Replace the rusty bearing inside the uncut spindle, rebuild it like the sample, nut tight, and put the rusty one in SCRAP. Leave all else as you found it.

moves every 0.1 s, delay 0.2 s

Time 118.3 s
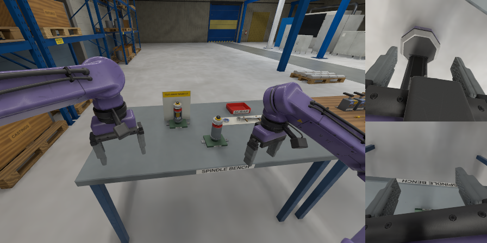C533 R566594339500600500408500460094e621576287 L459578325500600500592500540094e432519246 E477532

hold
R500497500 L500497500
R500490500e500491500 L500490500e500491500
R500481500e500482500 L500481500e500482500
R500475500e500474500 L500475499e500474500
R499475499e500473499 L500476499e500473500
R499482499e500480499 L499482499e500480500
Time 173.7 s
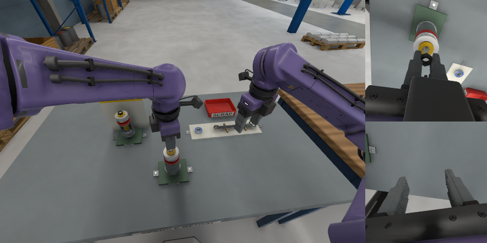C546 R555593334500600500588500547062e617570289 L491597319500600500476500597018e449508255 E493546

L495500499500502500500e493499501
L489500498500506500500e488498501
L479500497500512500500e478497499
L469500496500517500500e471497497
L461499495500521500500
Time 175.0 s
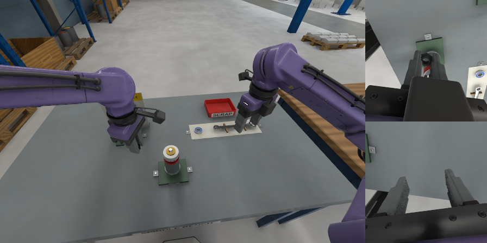C546 R555593334500600500588500547062e617570289 L463597315500600500528500596018e419510252 E493546

L479553497500513501500e481518517
L490564498e495516527
L496568499e503516532
L499569500
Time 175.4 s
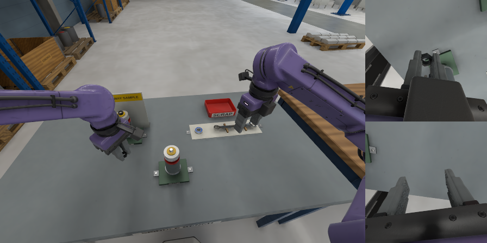C546 R555593334500600500588500547062e618570289 L452609314500600500549500587018e405517255 E493546

L500567500
L500557500
L500545500
L501531500
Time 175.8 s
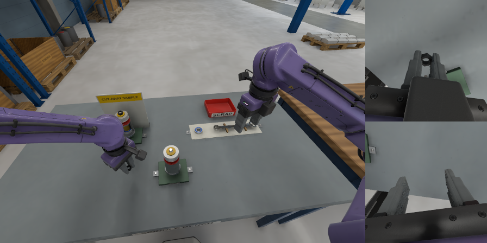C546 R555593334500600500588500547062e618570289 L451632314500600499551501586018e408523266 E493546

L500521499
L500511500
L500505500501500500522
L500501500
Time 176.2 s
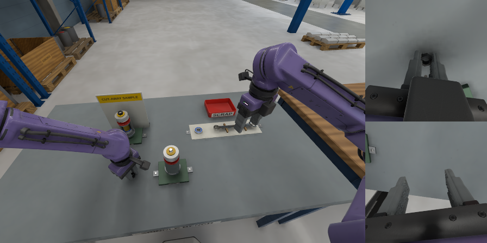C546 R555593334500600500588500547062e617570289 L451645314500600500551500586018e412527274 E493546

hold
hold
hold
hold
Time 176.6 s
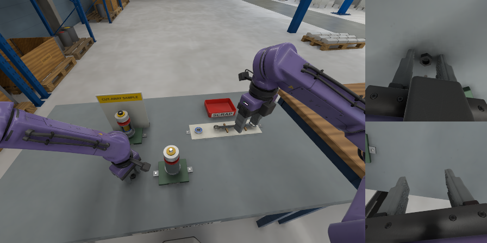C546 R555593334500600500588500547062e617570289 L451646314500600500551500586040e413527275 E493546

L500493500500500500538
L500485500
L500469500
L500455500e485485473
L500441500e483483465
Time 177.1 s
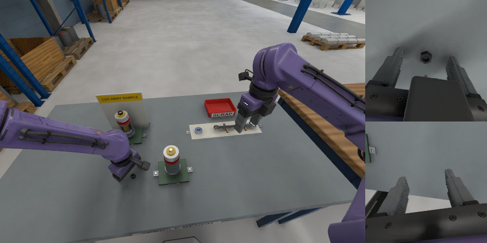C546 R555593334500600500588500547062e617570289 L451643314500600501551500586078e412526274 E493546

L500434500e483483462
L500431500e488483462
L502431500e493485465
L509433501e501486472
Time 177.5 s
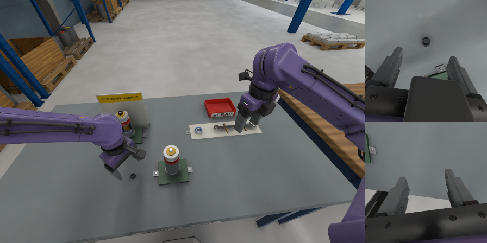C546 R555593334500600500588500547062e618570289 L451624314500600501551499586078e407521263 E493546

L519439502e510486481
L536452504499500500500e523487497
L551468506e534488510
L563484508e543491521
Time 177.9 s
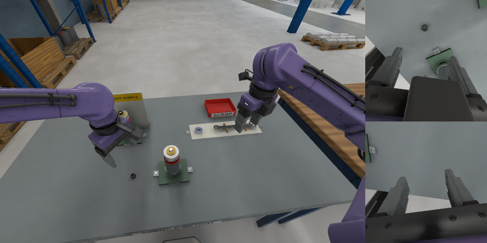C546 R555593334500600500588500547062e618570289 L454602314500600501551499586078e407515252 E493546

L567494509e548495525
L567500508e548498525
L562504507e546502523
L549515505e537505521
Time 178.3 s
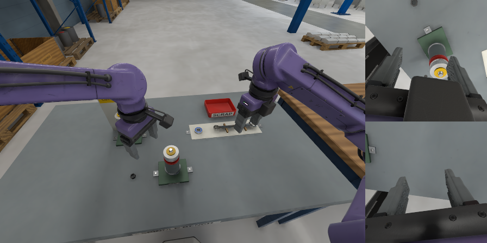C546 R555593334500600500588500547062e617570289 L474596317499600500551500586078e419512257 E493546

L533528504e527508520
L517543503e518511520
L507552502e513513521
L501551501
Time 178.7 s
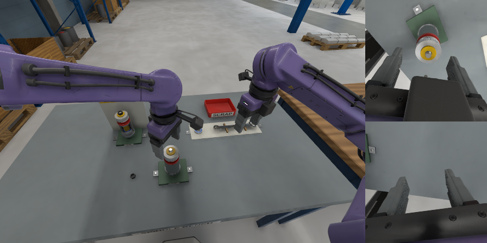C546 R555593334500600500588500547062e617570289 L490601318499600500551501586078e433513265 E493546

L500545500
L500534499
L500525499
L499514500
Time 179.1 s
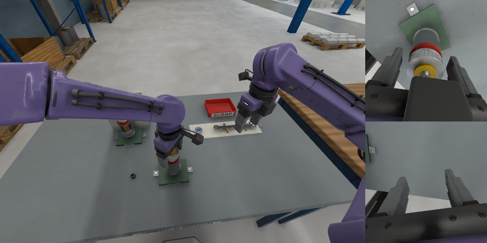C546 R555593334500600500588500547062e618570289 L491618319500600500551500586078e438517271 E493546

hold
hold
hold
L500500499500500500460
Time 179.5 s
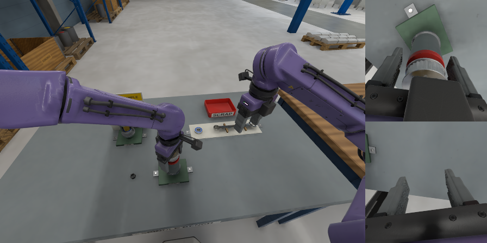C546 R555593334500600500588500547062e617570289 L491623319500600500551500586078e440519274 E493546

L500500500500500500460
L500500500500500500460
L500500500500500500490
L500500500500500500490
L500500500500500500490
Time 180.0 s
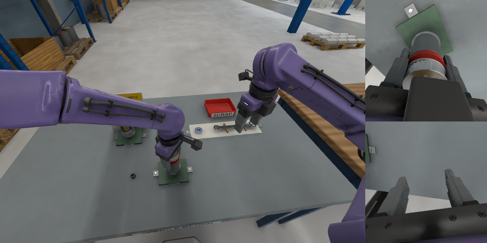C546 R555593334500600500588500547062e617570289 L491623319500600500551500586055e440519274 E493546

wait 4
L500495500
L500491500
L500484500
L500478500
L500473500e491493491
L500467500e491493492
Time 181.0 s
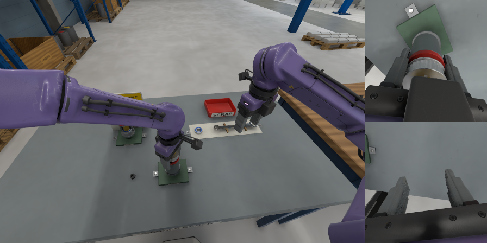C546 R555593334500600500588500547062e617570288 L491622318500600499551501586055e439519272 E493546

L500467500e491494492
L500468500e493493491
L500469499e495494490
L500467499e496493489
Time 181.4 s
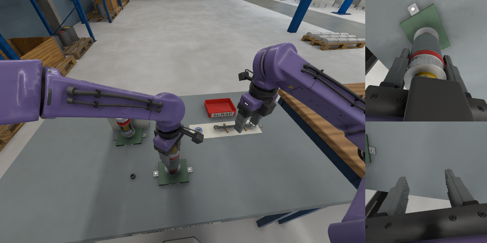C546 R555593334500600500588500547062e617570288 L491614318500600499551501586055e437517270 E493546

L500464499
L500462499
L500460499
L500464498
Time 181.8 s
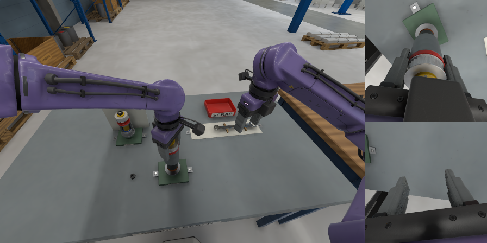C546 R555593334500600500588500547062e617570288 L491604318500600499551501586055e435515267 E493546

L500471499
L500474500
L500479500
L500482500
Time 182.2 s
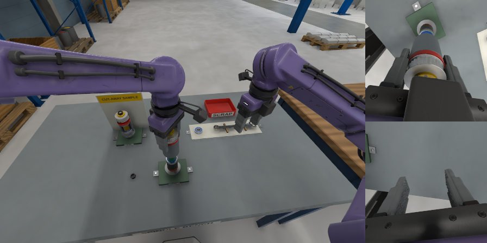C546 R555593334500600500588500547062e617570289 L491593319500600500551500586055e434512263 E493546

Le497500500
hold
hold
hold
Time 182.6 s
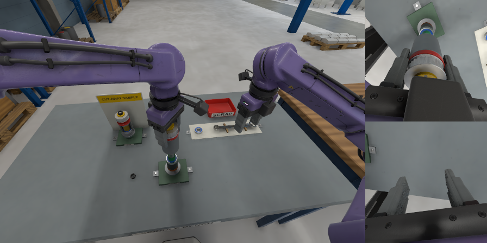C546 R555593334500600500588500547062e617570289 L491588319500600500551500586055e434511261 E493546

hold
hold
hold
L500497499
L500497498
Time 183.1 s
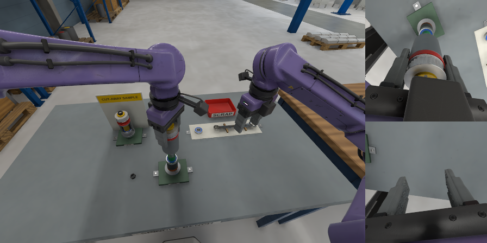C546 R555593334500600500588500547062e617570289 L491588319500600500551500586055e433511262 E493546

hold
hold
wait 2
L495498499
L490497499
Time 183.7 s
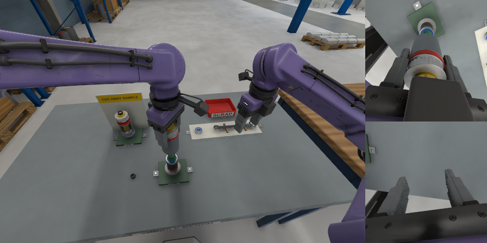C546 R555593334500600500588500547062e617570289 L491588318500600500551500586055e433511261 E493546

L479497497
R499499499 L469497496
R494499498 L456498494e467499485
R487499496 L446498493e458502483
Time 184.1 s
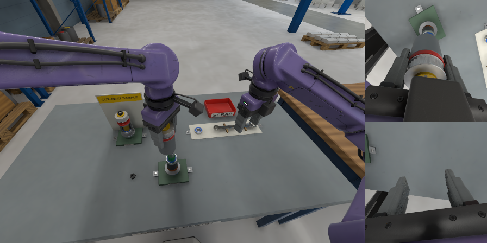C546 R555593334500600500588500547062e617570288 L487588318500600500551500586055e431511260 E493546

R474499493 L439498491e446510484
R462498490 L435497491e438518484
R450498487 L433498491e432528486
R443498486 L433498492e434534485
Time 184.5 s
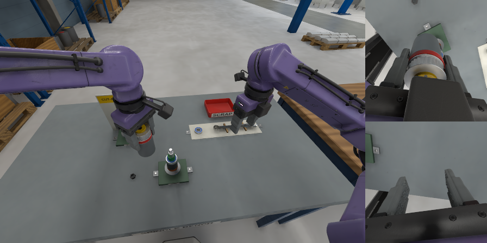C546 R549593333500600500588500547062e616569290 L469588316500600500551500586055e418512255 E493546

R439499485 L434498492e438538483
R438498485 L438498492e445540481
R439499484 L446498493e455538482
R439498484 L456498494e468531484
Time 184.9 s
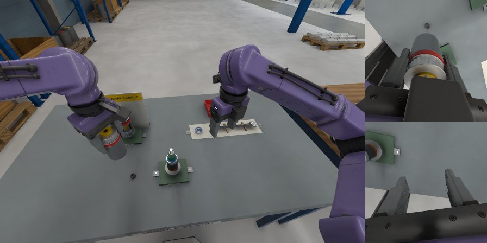C546 R531592329501600500588499547062e606566299 L447588313500600500551500586055e396522250 E493546

R439499484 L468498496e479522488
R440499484 L480497497e487515492
R444499485 L490497498e493508496
R450498487 Le497503499
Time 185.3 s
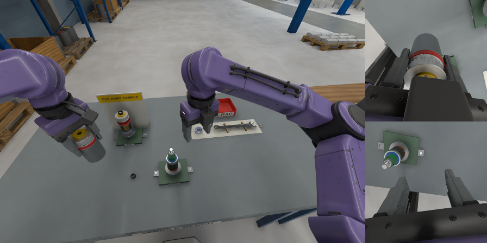C546 R510592323501600500588499547062e591563308 L432588311500600500551500586055e383533244 E493546

R463498490
R475499494
R488500497
hold
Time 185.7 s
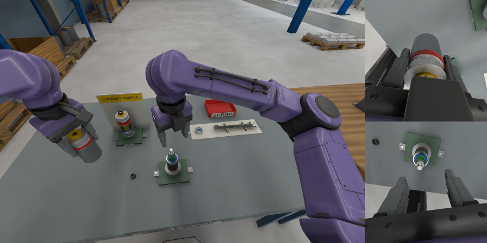C546 R493592319501600500588499547062e575560312 L430588311500600500551500586055e381536243 E493546

R500499499500500501500
hold
hold
hold
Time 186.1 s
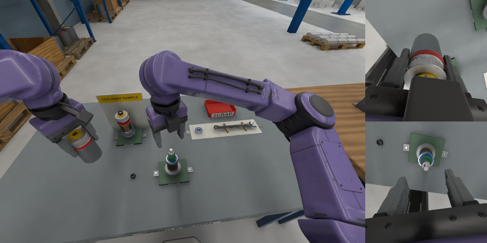C546 R491592319500600500588500547062e572560313 L430588311500600500551500586055e381536243 E493546

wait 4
R501506499
R501513499
R501528499e502524504
R501541500
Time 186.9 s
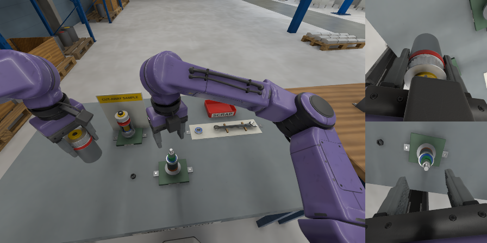C546 R491593319500600500588500547062e572560313 L430588311500600500551500586055e381536243 E493546

R501553499
R501557499
R501552499e502539500
R501543499e501534499
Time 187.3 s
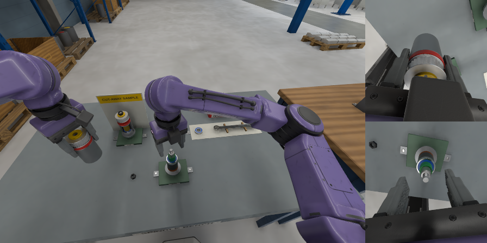C546 R491607319500600500588500547062e573570314 L430588311500600500551500586055e381536243 E493546

R500532499e503528498
R501523499
R501513499
hold
